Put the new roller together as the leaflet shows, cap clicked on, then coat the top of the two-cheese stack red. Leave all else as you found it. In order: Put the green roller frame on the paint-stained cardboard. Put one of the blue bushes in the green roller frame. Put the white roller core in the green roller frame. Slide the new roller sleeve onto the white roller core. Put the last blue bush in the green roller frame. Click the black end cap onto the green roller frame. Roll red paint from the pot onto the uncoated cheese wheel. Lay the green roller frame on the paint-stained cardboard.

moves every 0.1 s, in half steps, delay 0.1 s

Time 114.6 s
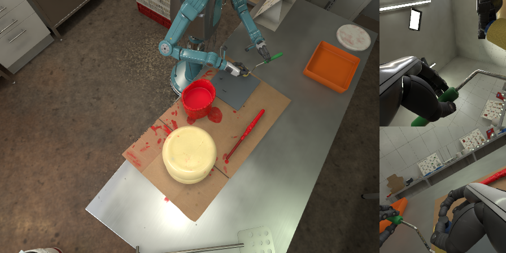C569 R593763449585534539542499409002t518534606i523559608m507544563e475756480 L626758461543526414531585542016t515471624i521441625m505440625e590753579

R496492498
R496494498
hold
R499500498
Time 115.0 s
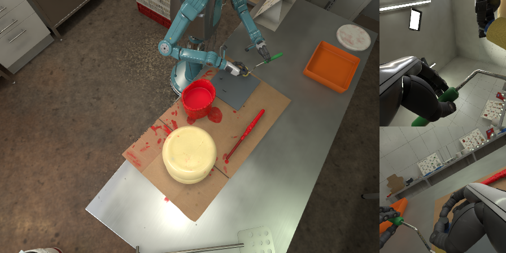C569 R593761448585534539542499409003t520534606i520559608m507545563e475756479 L626758461543526414532585542016t515471624i521441625m505440625e590753579

hold
hold
R500502500
R501506502
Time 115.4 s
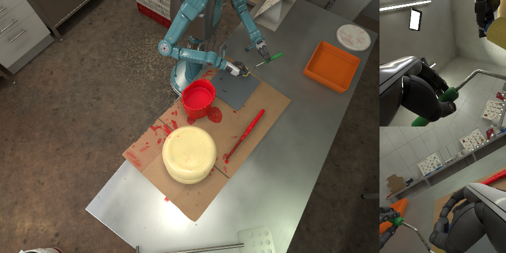C569 R593761448585534539542499409003t520534606i520559608m507545563e475756479 L626758461543526414532585542016t515471624i521441625m505440625e590753579

R501508502
R503508500
R502508503 Lt502478493i500512496
R504510505
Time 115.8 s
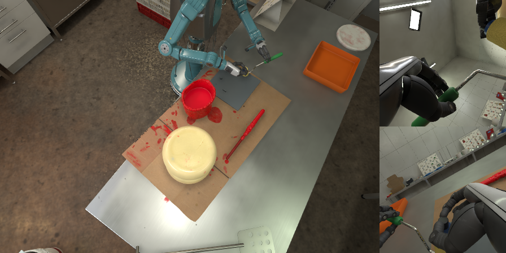C569 R593762449585534539542499409003t521534606i520559608m507545563e475756480 L626758461543526414532585542016t515471624i521440625m505440625e590753579

R504512505
R505514504
R505514504 Lt502479493m500508496
R504516505
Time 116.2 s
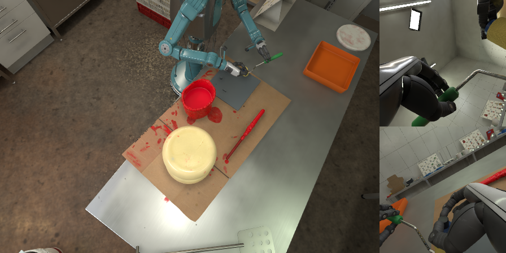C569 R594763449586534539542498409003t521534605i520559607m507545563e476756480 L626757461543526414532585542016t516471624i522440625m505440625e590753579

R505518506t500511495i501487492
R508522507
R508524507
R506526508t496512495i502488494
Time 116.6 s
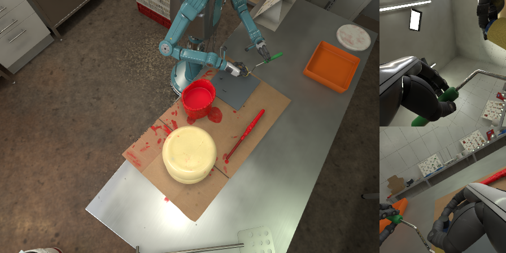C569 R594764449586534539542498409003t524534604i519559606m507545563e476757480 L626757461543526414532585542016t515471624i522440625m504439625e590753579

R502502499500500500500
R500500500501500502500
L503502500
hold
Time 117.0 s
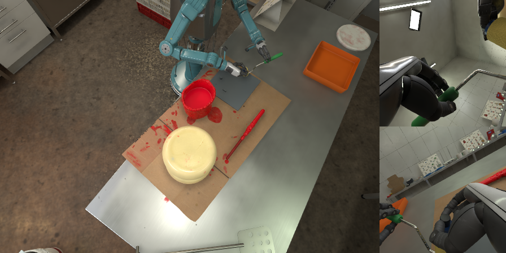C569 R594764449586534539542498409003t520535605i518559607m507545563e476757480 L626758461543526414532585542016t516470624i522440625m504439625e590753579

hold
hold
R497502500501500502500
R494498499t501511495i503487493
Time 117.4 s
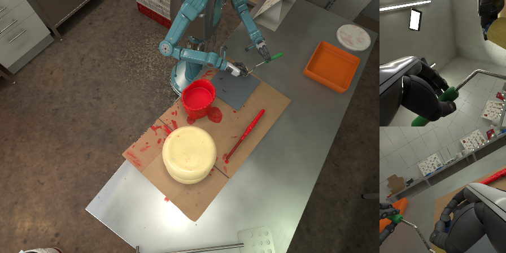C569 R594764449585534539542499409003t520535605i518559607m507545563e476757480 L626758461543526414532585542016t516470624i522440625m504439625e590753579

R493492498
R494488495
R494490495t502513494i497486492
R496494498t500507497i497494498
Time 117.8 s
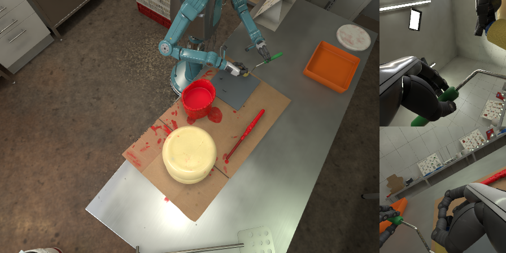C569 R593762448585535539542499409000t520540603i522551604m507545563e475756480 L626758461543526414532585542016t516471624i522440625m504439625e590753579

Rt499505498
Rt499497503i499502504m499498511
Rt499501503i499500503
Rt499503502
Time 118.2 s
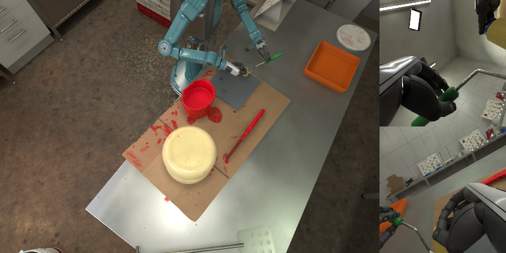C569 R593761448585535539542499409000t518539606i520552608m506543571e475756480 L626758461543526414532585542016t516470624i522440625m504439625e590753579

hold
R500500500t501504497i501495497
R501498502t501503497i501495497m500500497
R504496502t500501498i500497498
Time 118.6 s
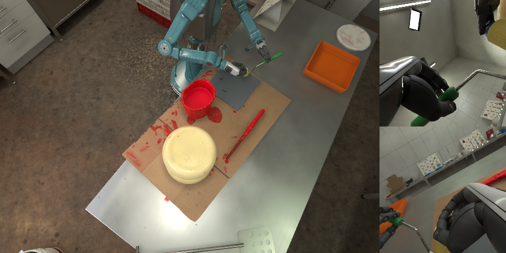C569 R592761448585535539542499409000t518541606i520551608m506543572e475756480 L626758461543526414532585542016t516470624i522440625m504439625e590753579

R504494502t500502499
R503494500m500501498
R501494502t500502499m500501498
R502494503
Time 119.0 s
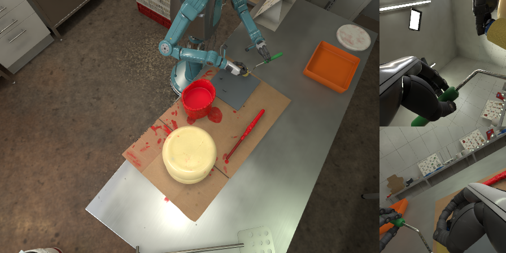C569 R593760449585535539542499409000t517540606i519551607m506544569e476756480 L626758461543526414532585542016t516470624i522440625m504439625e590753579

R502494506t500501499
R502494506
R502496503i500499499 Li499514495m500508497
R502496503
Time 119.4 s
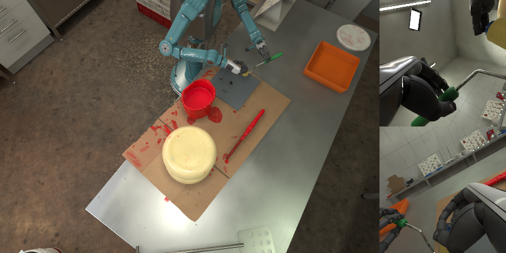C569 R594759450585535539542499409000t517539606i519551607m506544568e476757481 L626758461543526414532585542016t516471624i522440625m504439625e590753579

hold
hold
hold
hold
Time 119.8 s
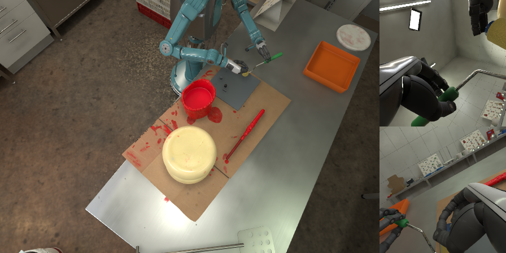C569 R594758450585535539542499409000t517540606i519551607m506544568e476757481 L626758461543526414532585542016t516471624i522440625m504440625e590753579

R499498498
R488492491497498502500t500499500i500501500m500500501
R475488484495496506500t500493501i499509501m500500502
R471498479487492515500t500487501i498517501m500500502
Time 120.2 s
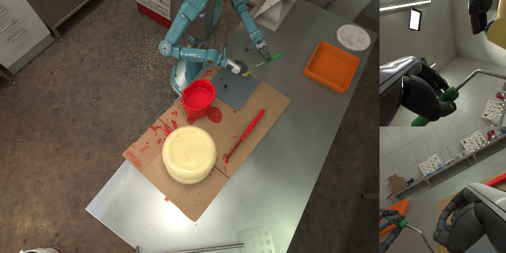C569 R591757448584537539543498410000t517538606i519554608m506544569e474755478 L626758461543526414532585542016t516471624i522440625m504440625e590753579

R472510481480488526500t500486500i498517500m500500502
R474518480473486534500m500500502
R471520479470482536500m500500504
R470520478468482537500i500501500
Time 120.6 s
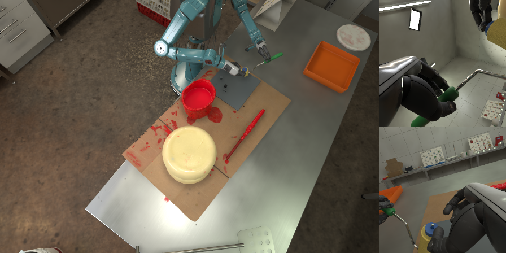C569 R585761444569561538553493416018t517524606i517571608m506544572e469745466 L626758461543526414532585542016t516471624i522440625m504440625e590753579

R470522478468482537500
R471522479470482539500i500499500
R471524479468482540500
R471522479467482539500
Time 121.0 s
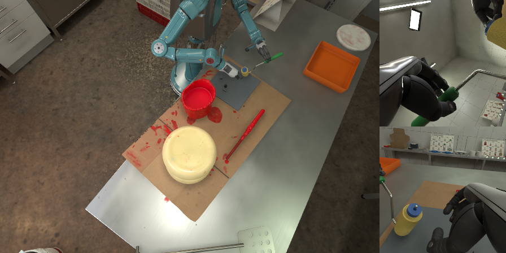C569 R578767439544585529566491425018t517524606i517570608m506544574e468734455 L626758461543526414532585542016t516471624i522440625m504440625e590753579

R471524482468480537500
R471524482470480539500
R474524482470482539500
R475522484471484535500
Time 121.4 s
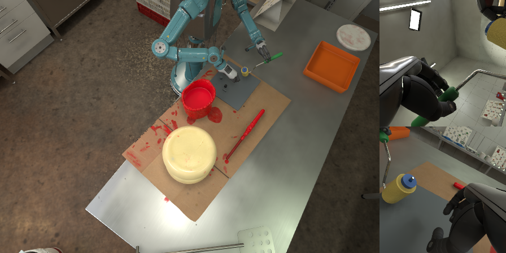C569 R571772435516598512577495437018t517524606i517570608m506544574e470725447 L626758461543526414532585542016t516471624i522440625m504440625e590753579

R479522486475486530500e518466468
R485528491485492519500e516478478
R492532496493496511500
R499522498
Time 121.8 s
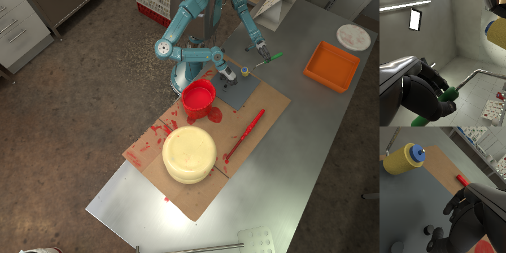C569 R567778432500600500582500443018t517524606i517570608m506544574e473721443 L626758461543526414532585542016t516471624i522440625m504440625e590753579

hold
hold
hold
R499516498
R499532496
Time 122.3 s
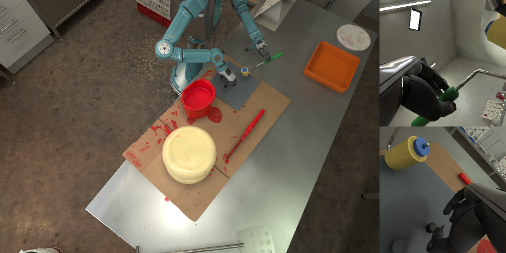C569 R567779432500600500582500443018t517524606i517570608m506544574e474721442 L626758461543526414532585542016t516471624i522440625m504440625e590753579

R499538496
R499534498
R500530500
R500524500
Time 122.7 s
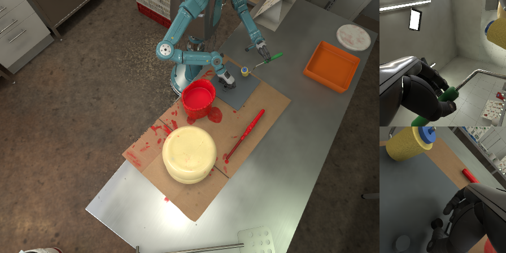C569 R567787431500600500582500443018t517524606i517570608m506544574e475724443 L626758461543526414532585542016t516471624i522440625m504440625e590753579

R500512500
hold
hold
Rt500505500i500495500
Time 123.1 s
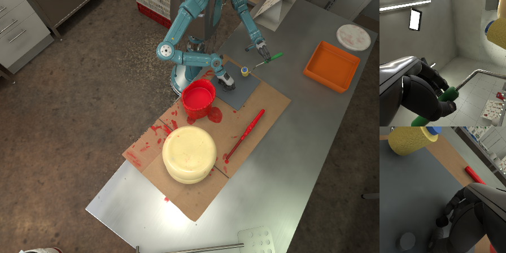C569 R567789431500600500582500443018t517524606i517570608m506544574e475725443 L626758461543526414532585542016t516471624i522440625m504440625e590753579

hold
Ri500495500
Ri500495500
Rt500501500i501495500
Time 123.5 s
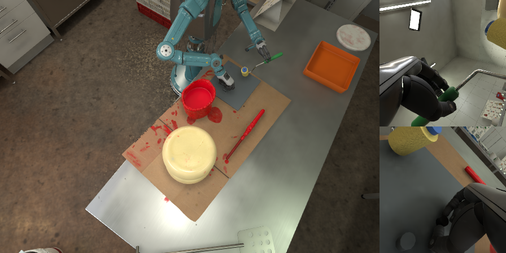C569 R567789431500600500582500443010t517529606i518564608m506544574e475725443 L626758461543526414532585542016t516471624i522440625m504440625e590753579

Rt500502500i500495500
Rt500503500i500495500
Rt500504500i500497500
Rt500500499i500498499
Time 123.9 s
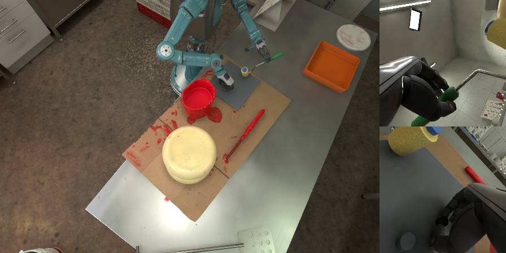C569 R567789431500600500582500443006t517531607i518560609m506544574e475725443 L626758461543526414532585542016t516471624i522440625m504440625e590753579

R500502500t501502498i501496497m500500498
Rt501504498i501495497m500500497
Rm500500497
R500492500t500505498i501494497m500500497
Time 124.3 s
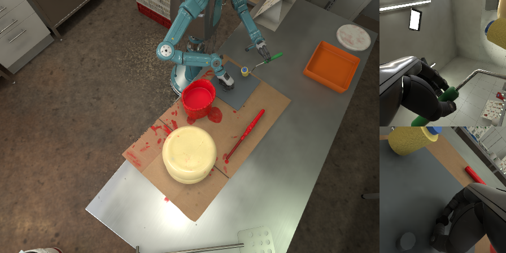C569 R567789431500600500582500443005t518532606i518560608m506544571e475725443 L626758461543526414532585542016t516471624i522440625m504440625e590753579

R500476500m500500497
R508458504504502495500m500500497e498482494
R523446513511504489500
R537434522518506481500m500500497
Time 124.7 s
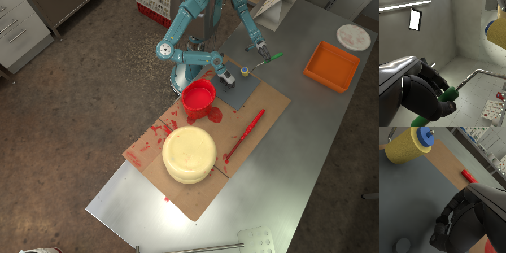C569 R569781433504600504581499442005t518532606i518560608m506544568e474722443 L626758461543526414532585542016t516471624i522440625m504440625e590752579

R552424528524508476500
R559418533528510471500m500500497
R563418535529510469500
R556430533528508473500m500501497e520508490
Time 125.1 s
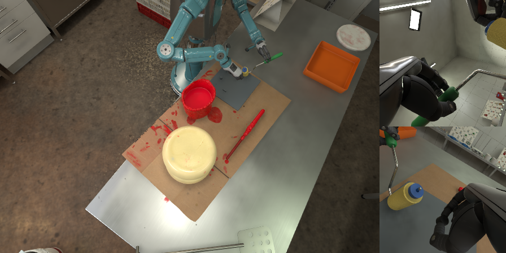C569 R581765440524595521577495436005t518532606i518560608m506544565e477724441 L626758461543526414532585542016t516471624i522440625m504440625e590753579

R547448527523506477500e520502490
R534476521515504483500
R522504516
R511516511 Lt503480493i498515494
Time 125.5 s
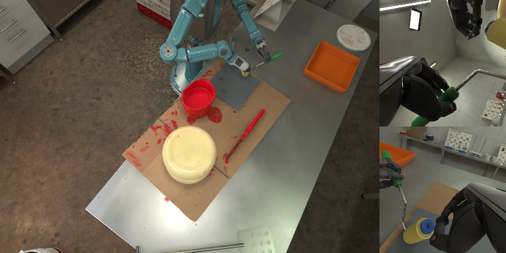C569 R589758445535588531574494433005t518532606i518560608m506545563e481725440 L626758461543526414532585542016t516471624i522440625m504440625e590752579

hold
R501504502
hold
hold
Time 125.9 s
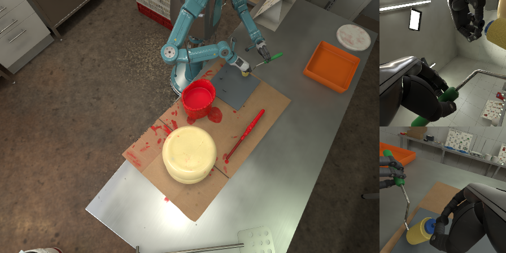C569 R590760446535588531574494433005t518532606i518560608m506545563e482725440 L626758461543526414532585542016t516471624i521440625m504440625e590752579

R502504499498502497500
R503510500495504496500
R504510505
R504508505499502498500
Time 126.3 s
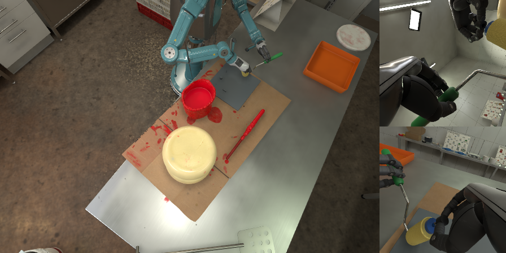C569 R590761446537588528573491432005t518532606i518560608m506545563e482727441 L626758461543526414532585542016t516471624i521440625m504440625e590752579

R502508503
R504508502
R502508503
R502508503
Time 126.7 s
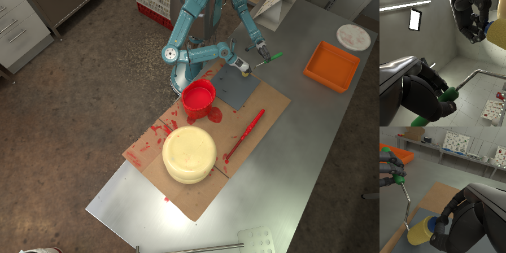C569 R591763446538588528572491432005t518532606i518560608m506545563e482729441 L626758461543526414532585542016t516471624i521440625m504440625e590752579

R501506502
R501506502
hold
Lt502479493
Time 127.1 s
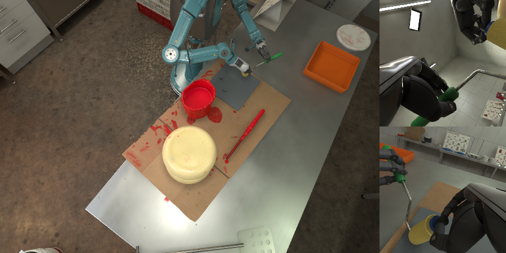C569 R592764447538588528572491432005t518532606i518560608m506545563e482730442 L626758461543526414532585542016t516471624i521440625m504440625e590752579

R500500500
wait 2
Rt500502499i501496498
Rt499500500i500499500
Rt500499500i500501500
Rt500498500i500502500
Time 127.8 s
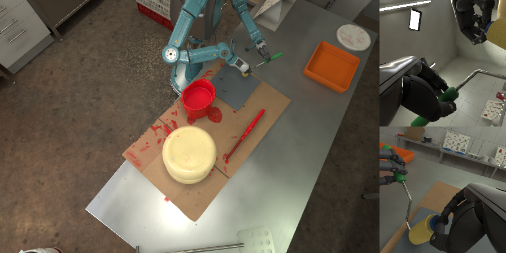C569 R592764447538588528572491432006t518532606i518561609m506545563e483730442 L626758461543526414532585542016t516471624i521440625m504440625e590752579

Rt500497501i500502500
Rt500496501i500503499
Rt499493501i499507499m500499504
Rt499495500m500498507
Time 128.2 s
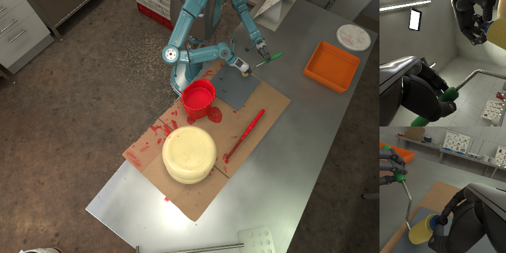C569 R592764447538588528572491432013t518527607i518566608m506545563e482730442 L626758461543526414532585542016t516471624i521440625m504440625e590752579

Rt499498499m500499508 Lt501479493
Rm500500506
R498492497m500500505
R492480493m500500503
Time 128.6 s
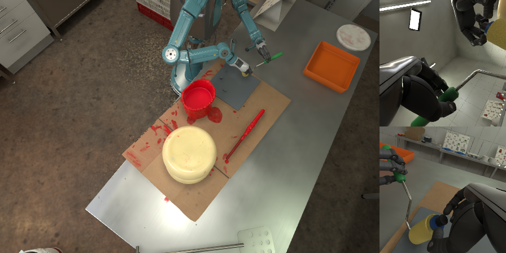C569 R591764447538588528572491431017t517525606i517570607m506543572e482729441 L626758461543526414532585542016t516471624i521440625m504440625e590752579

R488472491498498497500
R487470490495498491500
R487474493492496481500
R486480495488494471500
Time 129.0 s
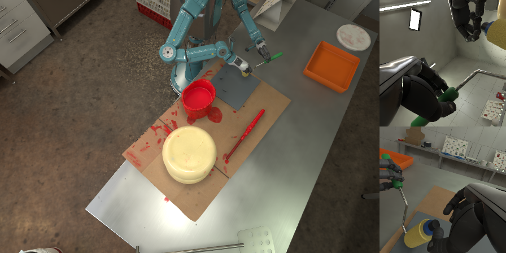C569 R589758445544586526573484433017t517525606i517570607m506543574e477729444 L626758461543526414532585542016t515471624i521440625m504440625e590752579

R486484495484492467500
R489486496484494467500
R492490496488496471500
R493494498492496481500
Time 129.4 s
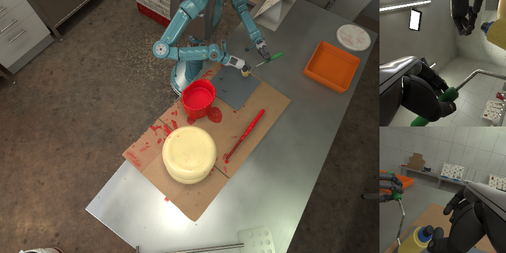C569 R587754444562576520569459440017t517525606i517570607m506543574e469734455 L626758461543526414532585542016t515471624i521440625m504440625e590752579

R496498498496498488500
R497498500
R500500500499500498500
R500500500
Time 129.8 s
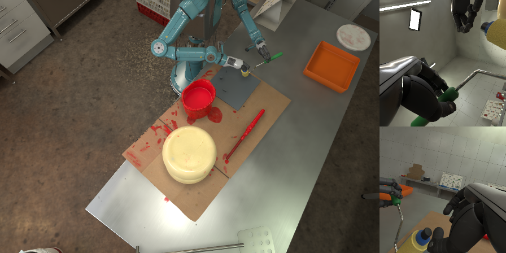C569 R587754444565574519568456441017t517525606i517570607m506543574e467735457 L626758461543526414532585542016t515471624i521440625m504440625e590752579

hold
hold
Rt513506503i499509505m500500506
Rt536524501i500531510m498510531
Rt547543489i504555501m497553551
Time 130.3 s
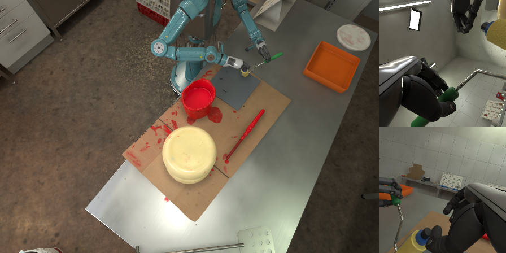C569 R587754443565574519568456441016t533532610i516582614m506543586e467735457 L626758461543526414532585542016t515471624i521440625m504440625e590752579

Rt535556474i507555489m498597528
Rt506557466i509539481m500596493
Rt490540474i507518486
Rt491518486i504504496m501511492
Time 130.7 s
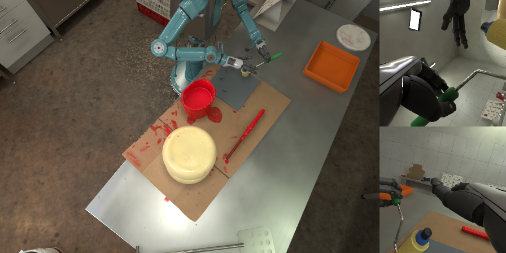C569 R587754443565574519568456441031t565598576i525640600m504648608e467734457 L626758461543526414532585542016t515471624i521440625m504440625e590752579

Rt493502501i498489510m500493506
Rt496486511i491460526m499454520
Rt489472515i491431526m500412500
Rt478460509i496424512m502413466
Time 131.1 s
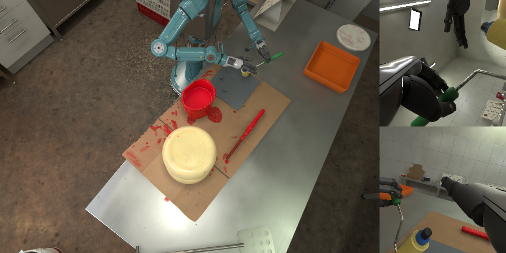C569 R587754443565574519568456441000t555589585i518602625m503597625e467734457 L626758461543526414532585542016t515471624i521440625m504440625e590752579

Rt468456496i499449501m503447452
Rt476469495i500478497
Rt487484495i500494499
Rm500499494
